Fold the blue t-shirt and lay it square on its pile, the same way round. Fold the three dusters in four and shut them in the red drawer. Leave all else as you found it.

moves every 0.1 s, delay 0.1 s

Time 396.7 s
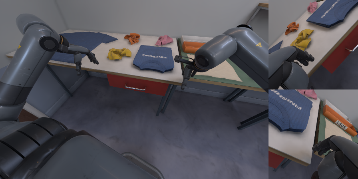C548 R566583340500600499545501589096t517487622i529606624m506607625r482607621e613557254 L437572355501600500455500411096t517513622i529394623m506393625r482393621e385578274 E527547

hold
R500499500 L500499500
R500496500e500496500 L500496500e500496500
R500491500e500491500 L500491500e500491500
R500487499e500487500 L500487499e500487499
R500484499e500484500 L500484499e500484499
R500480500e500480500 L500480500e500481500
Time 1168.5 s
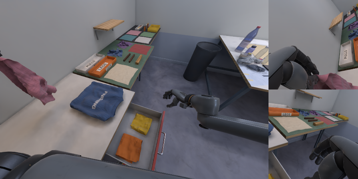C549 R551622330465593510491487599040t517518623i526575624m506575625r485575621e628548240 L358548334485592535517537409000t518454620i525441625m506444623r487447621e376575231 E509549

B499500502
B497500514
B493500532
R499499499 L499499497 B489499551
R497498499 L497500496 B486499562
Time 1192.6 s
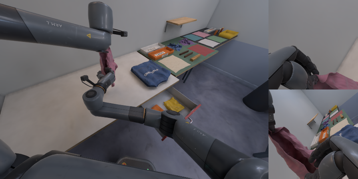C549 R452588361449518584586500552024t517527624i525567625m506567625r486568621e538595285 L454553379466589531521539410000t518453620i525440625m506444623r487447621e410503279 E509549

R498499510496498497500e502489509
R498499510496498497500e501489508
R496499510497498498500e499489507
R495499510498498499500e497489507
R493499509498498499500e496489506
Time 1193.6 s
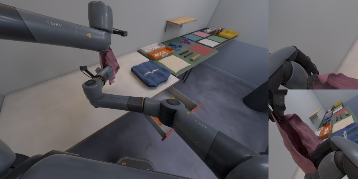C549 R447588370445529579582500557024t517527624i525567625m506567625r486568621e536584292 L454553379466589531521539410000t518453620i525440625m506444623r487447621e410503279 E509549

R500512500e504503500
R501515500499498499500e503507497
R500516500499498499500e503509495
R500515500500497500500e503510495
R501515499500497500500e504510495
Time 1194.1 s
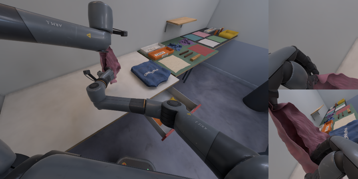C549 R447595370442531576580500561024t517527624i525567625m506567625r486568621e538586292 L454553379466589531521539410000t518453620i525440625m506444623r487447621e410503279 E509549

R502513499500498500500e505508496
R503512498500498500500e505508496
R503511497500498500500e506509496
R503510497500498500500e506509496
R502510497500497500500e506508496
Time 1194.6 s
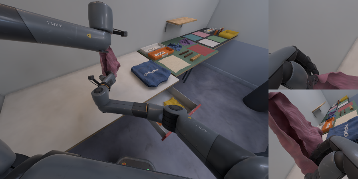C549 R448602369439531573577500564024t517527624i525567625m506567625r486568621e541592289 L454553379466589531521539410000t518453620i525440625m506444623r487447621e410503279 E509549

R502511498e505507496
R502511499500498500500e504507495
R502510499500497500500e504508495
R502509499e504507496
R501506499500499500500e502504498
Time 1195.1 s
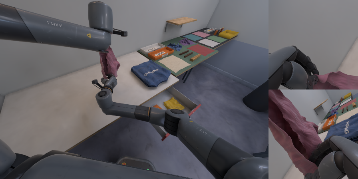C549 R449608368436531570574500568024t517527624i525567625m506567625r486568621e543595287 L454553379466589531521539410000t518453620i525440625m506444623r487447621e410503279 E509549

hold
hold
hold
hold
hold
R499500502
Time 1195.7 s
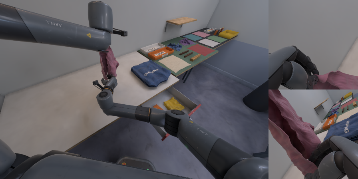C549 R449609368436531570573500568024t517527624i525567625m506567625r486568621e543596286 L454553379466589531521539410000t518453620i525440625m506444623r487447621e410503279 E509549

R498501503499500500500
R497501504
R498501504499500499500
R498501504
R498501504
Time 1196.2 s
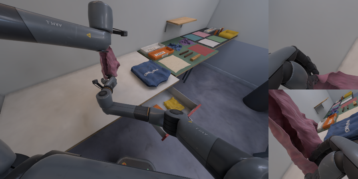C549 R448609369436532569573500568024t517527624i525567625m506567625r486568621e542595287 L454553379466589531521539410000t518453620i525440625m506444623r487447621e410503279 E509549

hold
hold
R500500500
hold
hold
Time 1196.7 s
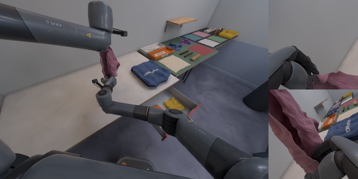C549 R447610371436533569573500568024t517527624i525567625m506567625r486568621e541595287 L454553379466589531521539410000t518453620i525440625m506444623r487447621e410503279 E509549

hold
hold
hold
hold
hold
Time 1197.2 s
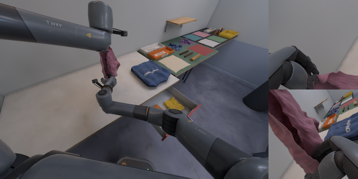C549 R447610371436533569573500568024t517527624i525567625m506567625r486568621e541595287 L454553379466589531521539410000t518453620i525440625m506444623r487447621e410503279 E509549

Ri500499500m500499500
Rt500505500i500495500m500495500r500496500
R501500500m500495500
R501500501t500505500i499495500m500495500r500495500
Rt500504500i499495500m500495500r500495500
R500500501t500504500i499495500m500495500r500495500
R501500501t500504500i499494500m500494500r500495500
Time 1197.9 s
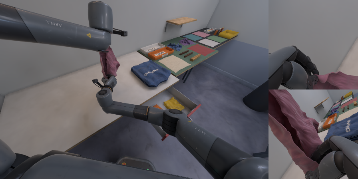C549 R448610371436533569573500568011t517533624i525561625m506560625r486562621e541595287 L454553379466589531521539410000t518453620i525440625m506444623r487447621e410503279 E509549

Rt500504500i499494500m500494500r500495500
R501500501t500505500i499494500m500494500r500495500
Rt500505500i499494499m500494499r500495500
Rt500505500i499494499m500494500r500495500
R501500501t500506500r500495500
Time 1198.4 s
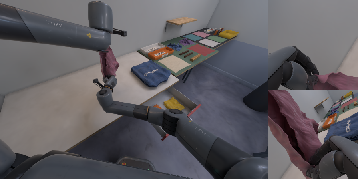C549 R448610372436533569573500568000t517538624i524553625m506551625r487554621e541595287 L454553379466589531521539410000t518453620i525440625m506444623r487447621e410503279 E509549

Rt501509497i500494498m500497498r500495500
Rt503526490i499485494m500492495
Rt505538480i498478489m500487492
Rt507541477i498475487m500485492
Rt507540478
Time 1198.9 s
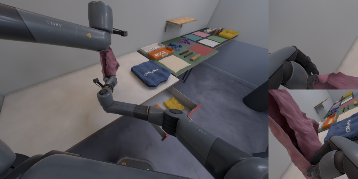C549 R448610372436533569573500568000t516540624i524550625m506550625r487548621e541595287 L454553379466589531521539410000t518453620i525440625m506444623r487447621e410503279 E509549

hold
hold
hold
hold
hold
R502498493499498496500e508496505 L496500502500501499500
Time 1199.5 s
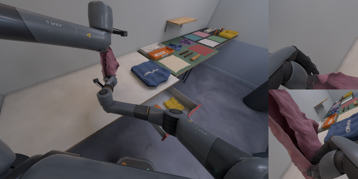C549 R448610372436533569573500568000t516540624i524550625m506550626r487548621e541595287 L454553379466589531521539410000t518453620i525440625m506444623r487447621e410503279 E509549

R505496485498497492500e515493508 L492501503501502498500e488508499
R506495483497497490500e514498504 L490501504501503498500
R505494483497497490500 L490501504501503498500
R506492484497497491500 L490500505501503497500
R506490485497498491500 L490501505500503497500
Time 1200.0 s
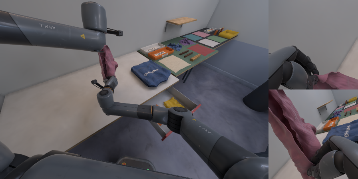C549 R451608365438543565570493571000t516541624i524550625m506550626r487548621e547594289 L450553381470589533518540410000t518453620i525440625m506444623r487447621e405506278 E509549

R505490486497498490500 L490501506500503498500
R505490487497497490500 L490501506501503498500
R506488487498496490500 L490501506501503497500
R508486488498495488500e512486510 L489501506501503497500
R511484489498495487500e513482512 L489501507501503497500
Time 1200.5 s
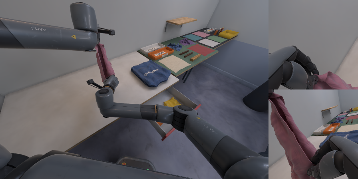C549 R454603357444557559564485575000t516541624i524550625m506550625r487548621e551592290 L445554384476591535515539409000t518453620i525441625m506444623r487447621e400509276 E509549

R513482489498495487500e513485509 L490502507500503497500
R513480491498495488500e512487507 L490502507500503497500
R513478493498495488500e511485508 L489502507501503498500
R513476496498496487500 L489502508501503498500
R512474500499496487500 L489502508501503497500
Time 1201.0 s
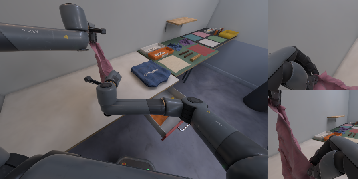C549 R461594352453571552551473582000t516541624i524550625m506550625r487548621e558584295 L439555388483591537512540409000t518453620i525441625m506444623r487447621e396512274 E509549

R510473503500496488500 L489501507500503497500
R509471504502496488500e505477509 L489501507500503497500
R509468505502496487500 L490502507501503497500
R509464507502496487500t507538479 L490502507501503497500
R509461509503496488500 L489502507500503497500
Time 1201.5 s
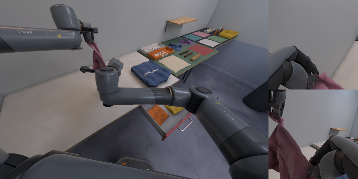C549 R467579353468580550537462585000t515542624i524550625m506550625r487548621e561573300 L434556392490592539509540409000t518453620i525441625m506444623r487447621e393515273 E509549

R508460511503496488500e502469507 L489502507500504497500
R508457513503496488500e503467506 L489502508500504497500
R507458513503496489500m500486492e499469505 L490502507500503497500
R505473509502498493500 L493501504
Lm500509496
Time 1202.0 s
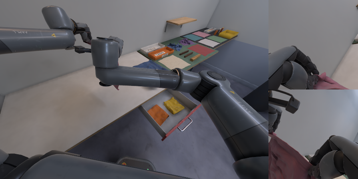C549 R472558360483583553521451585000t515542623i524551625m506550626r487548621e562557303 L429558396498592539505539408000t518454620i525441625m506444623r487447621e392516272 E509549

hold
Lr500501500
Lt504474486
R501500499500500500500
Li498523490
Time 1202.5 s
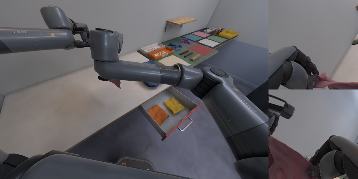C549 R472555361484583553520450584000t515542623i524551625m506550626r487548621e561555303 L429558396499592539505539408000t518453620i525441625m506444623r487448621e392516272 E509549

hold
Lt504474485i498524489
Lr500501500
hold
hold
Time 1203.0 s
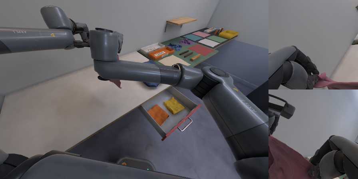C549 R472555361485583553519450584000t515542623i524551625m506550626r487548621e561555303 L429558396499592539505539408000t518453620i525440625m506444624r487448621e392516272 E509549

hold
hold
hold
hold
hold
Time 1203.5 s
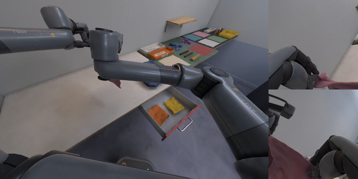C549 R472555361485583553519450584000t515542623i524551625m506550626r487548621e561555303 L429558396499592539505539408000t518453620i525440625m506444624r487449621e392516272 E509549

hold
hold
hold
hold
hold
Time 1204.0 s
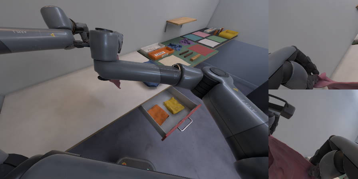C549 R472555361485583553519450584000t515542623i524551625m506550626r487548621e561555303 L429558396499592539505539408000t518453620i525440625m506444624r487449621e392516272 E509549

hold
hold
hold
hold
R501498501501499499500 L495511494499500500500
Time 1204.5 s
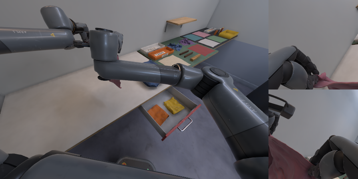C549 R472555361485583553519450584000t515542623i524551625m506550626r487548621e561555303 L429558396499592539505539408000t518453620i525440625m506444624r487449621e392516272 E509549

R501495502502498498500 L491521488498499499500
R500495502502497498500 L490525485497499498500
R499496502502497498500 L492525484496499498500
R501497502502497498500 L495525485496499498500
R502497501502497497500 L498525485496499498500
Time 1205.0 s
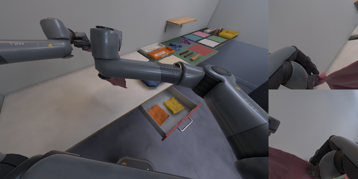C549 R472553362486583554513447584000t515542623i524551625m506550626r487548621e562554304 L426568389501594535507534406000t518453620i525440625m506444624r487449621e388520269 E509549

R502498500502497497500 L501526484495499498500
R502499500502497498500 L503527482495498498500m500510495
R502499500502497498500 L504528481495498499500
R501499499502497498500 L505527481495498499500
R501499499502497498500 L504522485495499498500
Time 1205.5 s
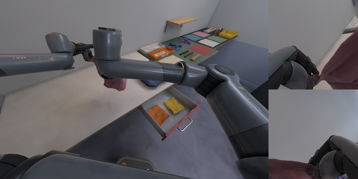C549 R472553363488582556505444583000t515542623i524550625m506550626r487548621e564553303 L429581380505596527510526404000t518453620i525440625m506444624r487449621e384523266 E509549

R502498499502497499500 L502516489495499499500
R502498500 L500510494t502485492i499516493m500504497r500495500
R502498500500500500500 L498506497499499500500t500506501i500502498m500494500r499489500
L497504499t499521504i501491500m500487501r499485500
Lt498525504i501490500m500487501r499490499
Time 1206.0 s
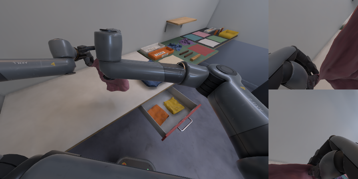C549 R472553363488581557501443582000t515542623i524550625m506550626r487548621e565553303 L430586375506597522512521403000t519456620i525440624m506440624r486441621e383524265 E509549

Lt498519502r499491500
Lt499507500m500497500
R501501500
hold
hold
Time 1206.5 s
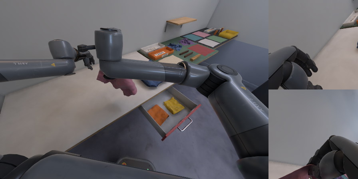C549 R472553363488581557501443582000t514542623i524550625m506551626r487548621e565553303 L429587375506597522512521403031t517477623i526430625m506430625r485430621e383524265 E509549

hold
hold
L500499500
hold
hold
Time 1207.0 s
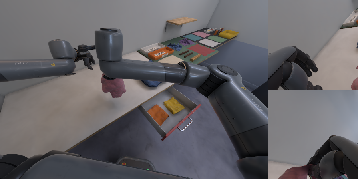C549 R472553363488581557502443582000t514542623i524550625m506551626r487548621e565553303 L429587375506597522512521403031t517477623i526430625m506430625r485430621e383524265 E509549

L499499500
hold
L499499500
L498498500t500502500i500498500m500498500r500498500
R500499501500499500500 L493494499499500498500
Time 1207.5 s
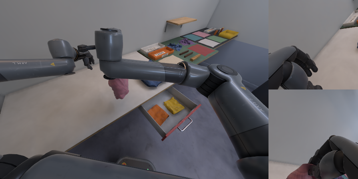C549 R472553363488581557502443582000t514542623i524550625m506551626r487548621e565553303 L429586376506597522512521403031t517477623i526430625m506430625r485430621e383524265 E509549

R500499503500498499500 L487488497499499497500t500501500i500499500
R499499506500498499500 L478482494499498496500
R498498509501498499500 L471479491499498496500
R498498510501498499500 L467482489499499496500
R499499511500497499500 L466486488499499496500
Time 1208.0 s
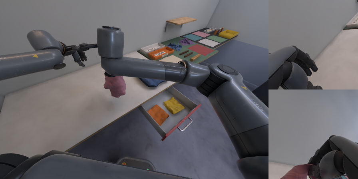C549 R471552367487581557498442582000t514542623i524550625m506551626r487548621e565552303 L417577372513597521516519403034t516478623i526428625m506428625r485428621e377533255 E509549

R499500512500497499500 L467493486499497493500
R499499514500497499500e501494500 L469498483500495490500
R498499515500496499500 L470501478501494489500
R498499516501496499500 L469501473501494489500e495532465
R498500518501496499500 L468502469501494489500
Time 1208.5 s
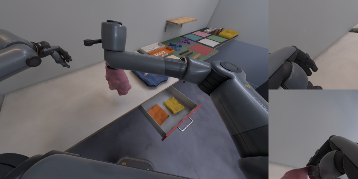C549 R470552374485582556491443581000t514543623i524550625m506551626r487548621e565550303 L400575362528593524527516405034t516478623i526428625m506428625r485428621e373549239 E509549

R498500517500496499500 L471503469501495490500
R499500511500498499500 L482502480501497494500
hold
hold
hold
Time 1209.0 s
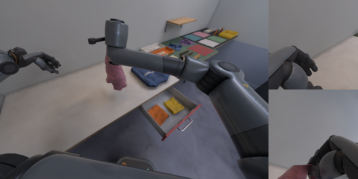C549 R470552379485582556487443581000t514543623i524550625m506551626r487548621e564550303 L392577353535590527534515407034t516478623i526428625m506428625r485428621e374558229 E509549

hold
L500500499
hold
L500500500
hold
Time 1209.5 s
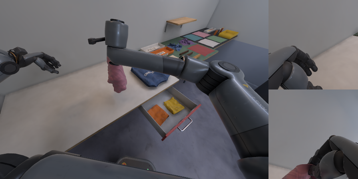C549 R470552379485582556487442581000t514543623i524550625m506551626r487548621e564550303 L392577353535590527534515407034t516478623i526428625m506428625r485428621e373558229 E509549

hold
R500500499
hold
hold
hold
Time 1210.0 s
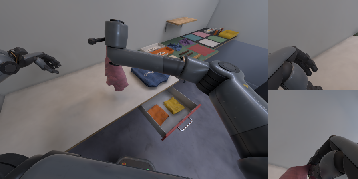C549 R470552379485582556487442581000t514543623i524550625m506551626r487548621e564550303 L392577353535590527534515407034t516478623i526428625m506428625r485428621e373558229 E509549

hold
hold
hold
hold
hold
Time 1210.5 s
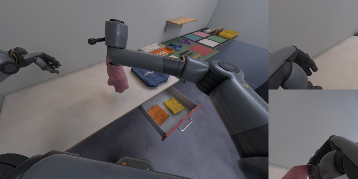C549 R470552379485582556487442581000t514543623i524550625m506551626r487548621e564550303 L392577353535590527534515407034t516478623i526428625m506428625r485428621e373558229 E509549

hold
hold
hold
hold
hold
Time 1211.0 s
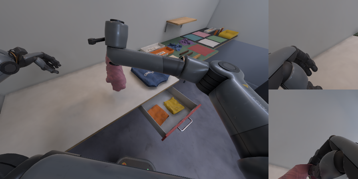C549 R470552379485582556487442581000t514543623i524550625m506551626r487548621e564550303 L392577353535590527534515407034t516478623i526428625m506428625r485428621e373558229 E509549

hold
hold
hold
hold
hold
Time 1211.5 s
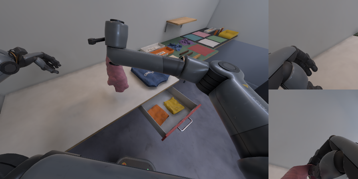C549 R470552379485582556487442581000t514543623i524550625m506551626r487548621e564550303 L392577353535590527534515407034t516478623i526428625m506428625r485428621e373558229 E509549

hold
hold
hold
hold
hold
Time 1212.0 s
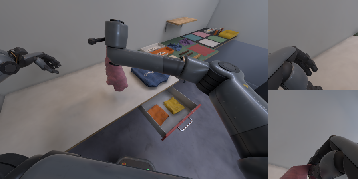C549 R470552379485582556487442581000t514543623i524550625m506551626r487548621e564550303 L392577353535590527534515407034t516478623i526428625m506428625r485428621e373558229 E509549

hold
hold
hold
hold
hold
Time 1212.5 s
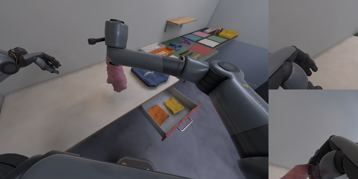C549 R470552379485582556487442581000t514543623i524550625m506551626r487548621e564550303 L392577353535590527534515407034t516478623i526428625m506428625r485428621e373558229 E509549

hold
hold
hold
hold
hold
